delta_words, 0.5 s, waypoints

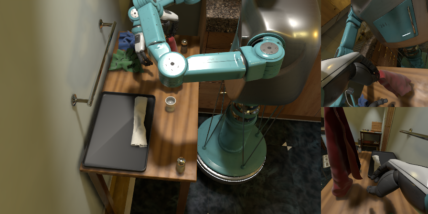R -43 967 991, 53 82 -22, -39 1 -92, 21, tips 15 30 124, 21 65 125, 4 67 125. L 36 780 943, 0 100 0, -77 1 -64, 0, tips 15 -44 123, 21 -56 125, 4 -54 124. Base. Camera 1107, 0 81 59, 100 0 0

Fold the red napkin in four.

R up 1 near 8 ccw 3 open 1t500498500i500501500m500499500 L right 0t501493498i499508497m500502499 B500500500
